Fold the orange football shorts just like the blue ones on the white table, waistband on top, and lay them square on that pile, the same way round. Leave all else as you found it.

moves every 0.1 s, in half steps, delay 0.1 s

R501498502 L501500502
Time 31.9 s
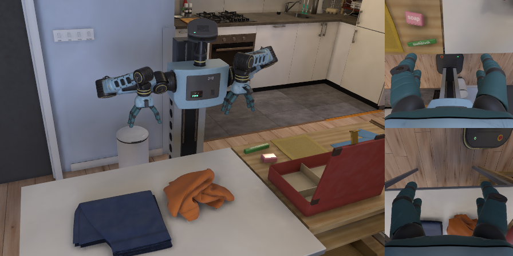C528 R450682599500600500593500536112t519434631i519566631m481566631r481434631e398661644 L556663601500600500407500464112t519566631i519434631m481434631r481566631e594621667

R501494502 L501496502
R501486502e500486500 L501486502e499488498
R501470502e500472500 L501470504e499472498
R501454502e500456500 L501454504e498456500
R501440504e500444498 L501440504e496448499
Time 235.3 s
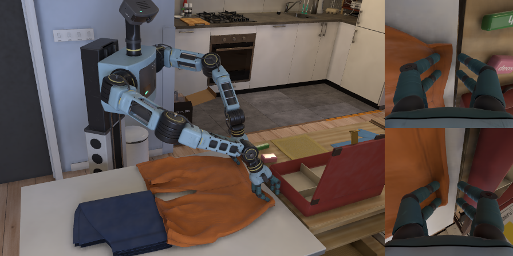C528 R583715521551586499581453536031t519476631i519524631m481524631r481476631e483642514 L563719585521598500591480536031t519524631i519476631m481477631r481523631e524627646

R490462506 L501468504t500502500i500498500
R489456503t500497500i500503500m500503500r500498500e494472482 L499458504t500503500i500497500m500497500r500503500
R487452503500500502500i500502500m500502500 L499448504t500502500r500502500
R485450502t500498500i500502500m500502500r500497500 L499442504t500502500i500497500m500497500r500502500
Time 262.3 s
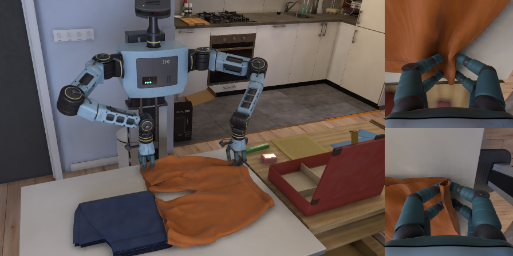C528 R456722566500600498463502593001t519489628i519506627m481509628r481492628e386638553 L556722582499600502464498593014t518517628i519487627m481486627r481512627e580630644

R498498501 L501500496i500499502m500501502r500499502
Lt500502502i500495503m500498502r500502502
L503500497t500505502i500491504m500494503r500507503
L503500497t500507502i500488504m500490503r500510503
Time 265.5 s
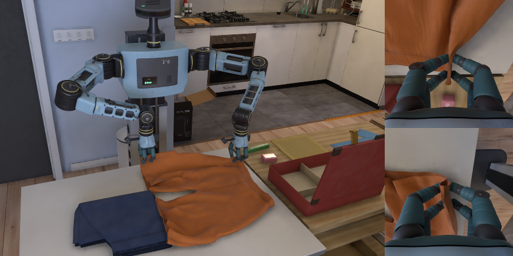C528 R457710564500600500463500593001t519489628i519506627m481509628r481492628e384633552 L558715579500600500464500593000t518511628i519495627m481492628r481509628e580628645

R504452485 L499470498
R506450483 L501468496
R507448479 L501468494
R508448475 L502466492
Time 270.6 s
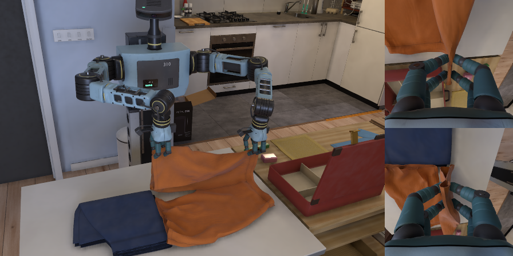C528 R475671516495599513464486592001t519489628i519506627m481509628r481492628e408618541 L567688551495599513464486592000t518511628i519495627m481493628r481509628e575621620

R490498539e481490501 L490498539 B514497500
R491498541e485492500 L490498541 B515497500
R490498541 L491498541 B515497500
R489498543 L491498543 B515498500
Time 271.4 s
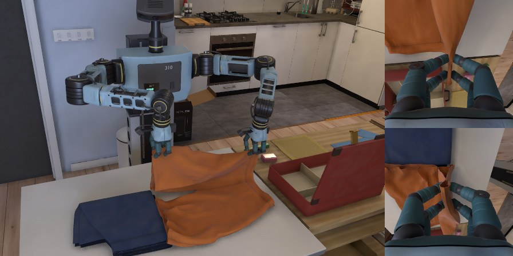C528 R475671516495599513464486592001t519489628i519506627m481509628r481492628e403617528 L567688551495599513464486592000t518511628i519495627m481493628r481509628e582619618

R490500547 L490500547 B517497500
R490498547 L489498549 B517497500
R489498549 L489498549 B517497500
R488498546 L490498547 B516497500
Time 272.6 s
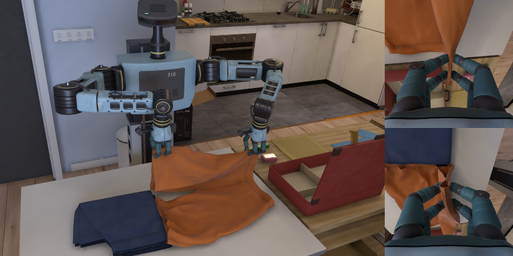C528 R475671516495599513464486592001t519489628i519506627m481509628r481492628e401616508 L567688551495599513464486592000t518511628i519495627m481493628r481509628e591621616

R490500539 L492498539 B513497500
R489500536 L491498535 B513498500
R491498535 L492498533 B512498500
R493498533 L492498533 B511498500
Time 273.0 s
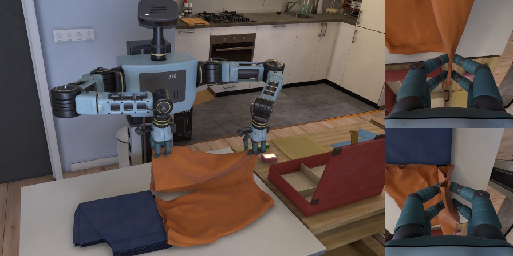C528 R475671516495599513464486592001t519489628i519506627m481509628r481492628e401617502 L567688551495599513464486592000t518511628i519495627m481493628r481509628e592623616

R493498529 L492498531 B510498500
R493498527 L493498527 B509499500
R494500525 L494498525 B508499500
R494500523 L495500521 B507499500
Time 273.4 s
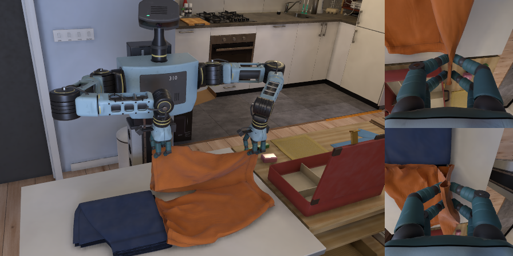C528 R475671516495599513464486592001t519489628i519506627m481509628r481492628e402616498 L567688551495599513464486592000t518511628i519495627m481493628r481509628e592624617

R495500519 L495500519 B506498500
R494498517 L496498517 B505499500
R495498513 L495498513 B504499500
R495498511 L495498511 B503500500
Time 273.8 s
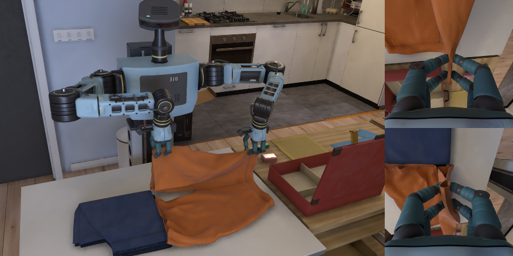C528 R475671517495599513464486592001t519489628i519506627m481509628r481492628e402617495 L567688551495599513464486592000t518511628i519495627m481493628r481509628e592624617

B502500500
R497498505 L499498506
hold
R497500503 L497498503
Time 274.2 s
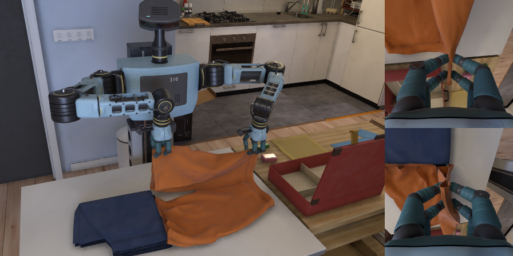C528 R475671517495599513464486592001t519489628i519506627m481509628r481492628e403617494 L567688552495599513464486592000t518511628i519495627m481493628r481509628e592624617

hold
hold
hold
hold
R505498481504500501500 L503498486504500501500
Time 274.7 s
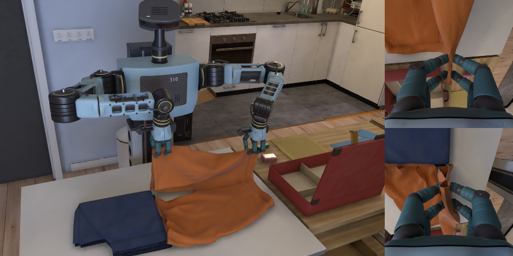C528 R475671517495599513464486592001t519489628i519506627m481509628r481492628e403617494 L567688552495599513464486592000t518511628i519495627m481493628r481509628e592625617

R513498458508500502500 L507498471508500502500
R517498440510500502500 L511500457509500504500
R519500433509500504500 L512502452509500504500
R520500431509502504500 L512502452509500504500
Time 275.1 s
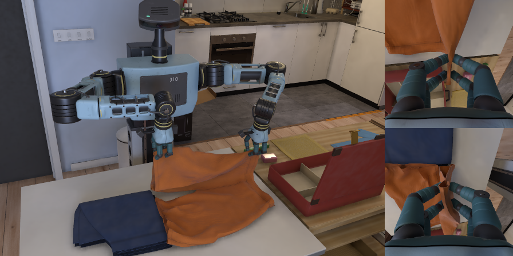C528 R477671512494598517464482592001t519489628i519506627m481509628r481492628e404618494 L568688549494598517465482592000t518511628i519495627m481493628r481509628e593624612

R521500433509502504500 L512502452510500502500
R521504433510500502500e532506496 L513506450512500503500
R522512431508500502500e540506496 L513512448512500503500
R522522429508500502500e542510496 L514520446511500505500
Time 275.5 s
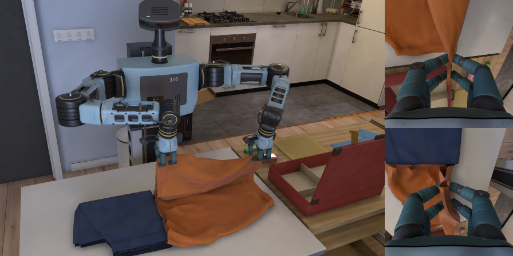C528 R480671501491597523465476590001t519489628i519506627m481509628r481492628e409619493 L571689541491597523465476590000t518511628i519495627m481493628r481509628e593622602

R523530427506500501500 L514526446509500504500
R522538429506500501500 L514532446509500504500
R519542433504500501500i500469477 L511534449510500502500
R518548437 L511536451508500502500
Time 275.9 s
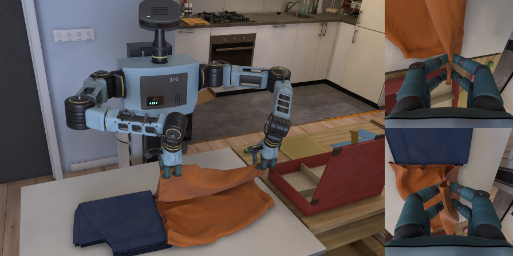C528 R485675490490596527465471589001t519489628i519506627m481509628r481492628e415621492 L573693532488595529466469589000t518511628i519495627m481493628r481509629e592623590

R517550440498500500500 L510538453506500501500
R516556444494500499500 L509542457504500501500
R515560448492500498500 L509544459
R512564452492500498500 L507544465502500500500
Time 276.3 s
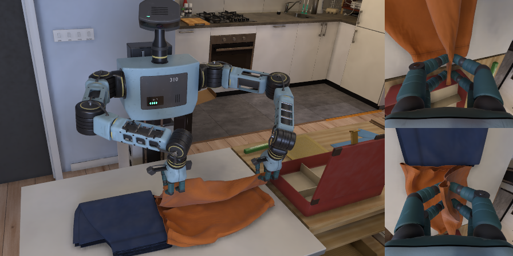C528 R488683480489595528466470589001t519489628i519506627m481509628r481492628e423625493 L575699524487593534466464587000t518511628i519495627m481493628r481509629e589626579

R511564457490500498500 L504542468502500500500
R509562463e535522509 L503540474
R508558469491500496500 L502538478499500498500
R507556473493500496500 L503536482
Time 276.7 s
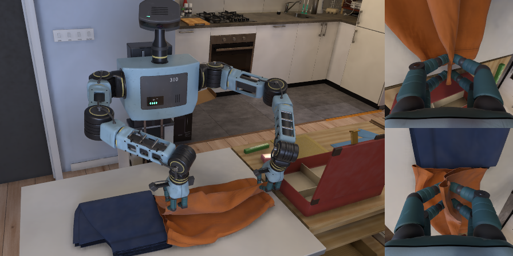C528 R491694472490596525465473590001t519489628i519506627m481509628r481492628e428630494 L577706518486593535466462586000t518511628i519495627m481493628r481509629e585630572

R505554474493500496500 L502534484497500497500
R504552478492500498500 L502532486496500499500
R503550480492500498500 L501532488496500499500
R502550486492500498500 L501530490496500499500
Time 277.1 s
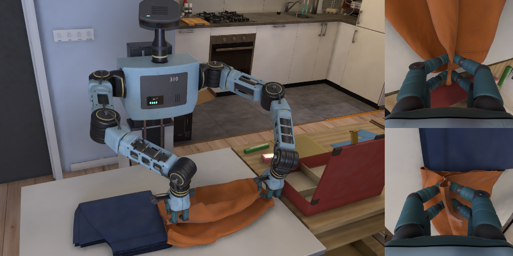C528 R492703467492597522465477591001t519489628i519506627m481509628r481492628e432634495 L577712515487593534466463587000t518511628i519495627m481493628r481509629e582632568

R501546490492500498500 L500526494496500499500
R500532494 L497518497
hold
L498502501
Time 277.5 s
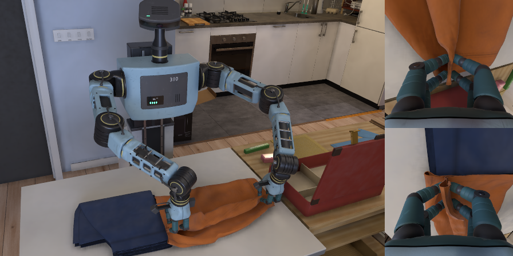C528 R493710465492598519465480591001t519489628i519506627m481509628r481492628e435637496 L578717513487594533466465587000t518511628i519495627m481493628r481509629e581635566

hold
R497500503
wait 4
L497496505
hold
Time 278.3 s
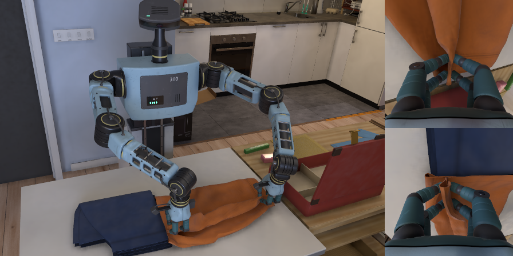C528 R493711465493598518465481592001t519489628i519506627m481509628r481492628e435638496 L578717513487594532466465587000t518511628i519495627m481493628r481509629e581635566

L497496505
hold
hold
hold
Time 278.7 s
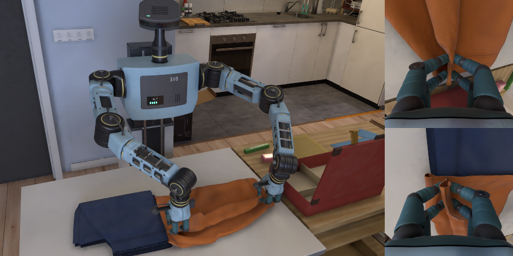C528 R493711465493598518465481592001t519489628i519506627m481509628r481492628e435638496 L578717514487594532466465587000t518511628i519495627m481493628r481509629e581635567

R498500501t500518490i500474483m500471481r500528481 Lt500481490i500526482m500527481r500470480
Rt500501499i500495497m500492496r500507496 L498500501t500499499i500504497m500506496r500492495
R498502501499500498500t500483503i500520504m500517503r500481503 L498500501497500497500t500518502i500479503m500481503r500517502
R498502501497500497500t500477503i500528504m500525503r500473503 L498500501495500497500t500524503i500471504m500473503r500526503
R497502503t500476502i500532503m500530502r500469502 L497500503493500496500t500524503i500468504m500469503r500530503
R497502503494500499500t500488500i500518501m500518501r500482501 L498500501492500498500t500512500i500482501m500482501r500517501
R498502501494500499500t500496500i500507500m500507500r500493500 L498500501492500498500t500503500i500493500m500490500
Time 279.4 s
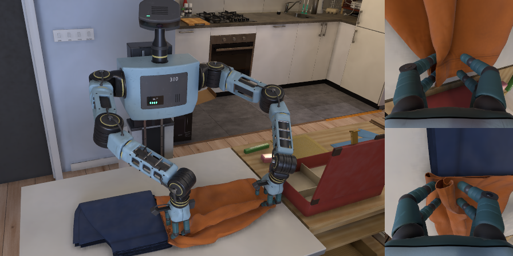C528 R493712465494598517464482592043t519469631i519528631m481528631r481471631e434638496 L578717514489595530466468588043t518532631i519472631m481472631r481529631e582634568

R498502501494500499500t500501500 L498498501492500498500m500495500r500500499
R498500501495500497500m500499500r500501500 L498498501493500496500m500497500r500499500
R498500501 L500498502493500496500
R500500502495500497500 L498500501491500496500m500499500
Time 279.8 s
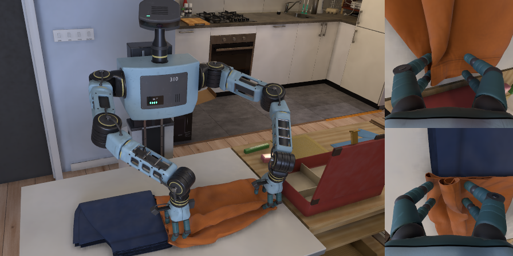C528 R493712465494599514464485592054t519465631i519535631m481535631r481464631e432638496 L577718514490596526465472589053t518535631i519465631m481463631r481535631e583634570

L498500500490500498500m500500501e505494503
R500500502494500499500e499494498 L498500501492500498500
R498500500494500499500 L500498500492500498500m500501500
R500498498494500499500 L500498500491500496500
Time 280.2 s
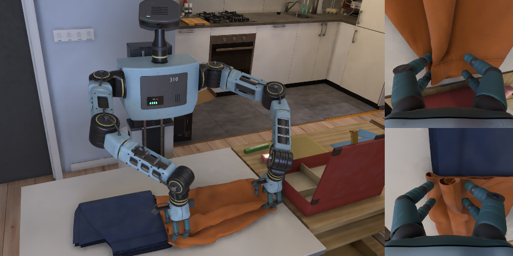C528 R493712465496599511464488593054t519465631i519535631m481535631r481465631e431638495 L578718514492597522465477591053t518535631i519465631m481464631r481535631e585633572

R500498498493500496500 L499498498487500495500
R501498496493500496500 L499498496487500495500m500501500
R501500494491500496500 L500498494485500494500
R502500490490500498500 L500498492485500494500
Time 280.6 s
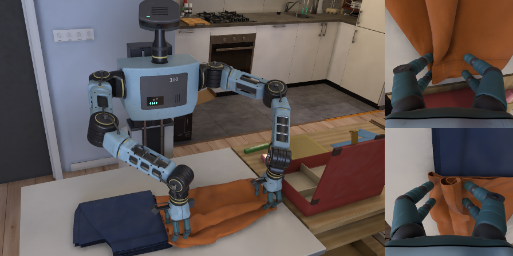C528 R494712464497600508464492593054t519465631i519535631m481535631r481465631e430636495 L578718513494599516464483592053t518535631i519465631m481465631r481535631e586632574

R503500488490500498500 L501498490485500494500
R505498487491500496500 L501498488485500494500
R505498487493500496500 L501498488486500497500
R502498490495500497500 L500498492490500498500
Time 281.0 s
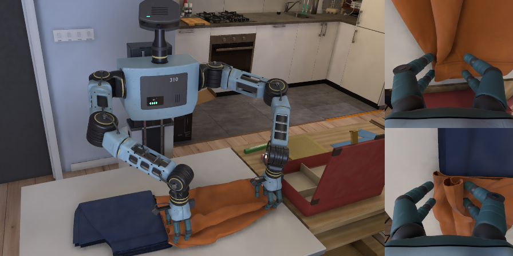C528 R495713462499600503464497593054t519465631i519535631m481535631r481465631e429636495 L578718511497600508464492593053t518535631i519465631m481466631r481535631e587631576

L499498496494500499500
R500498500498500500500
hold
hold
